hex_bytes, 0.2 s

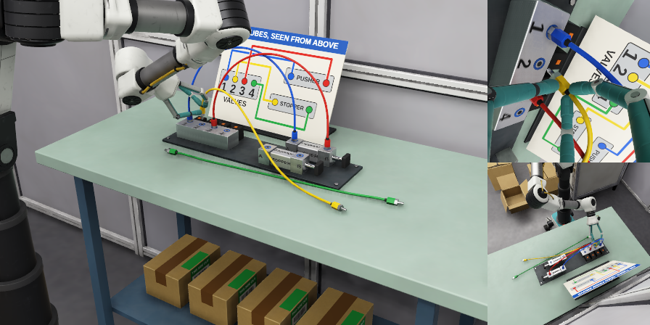R -139 645 1684, 54 61 58, 40 -79 45, 11, tips 0 -20 199, 8 2 199, -8 2 199. Base. Camera 759, -1 44 90, 100 3 0

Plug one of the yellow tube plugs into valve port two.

7F67C6818800800800F55800800800800800800800800800800800800
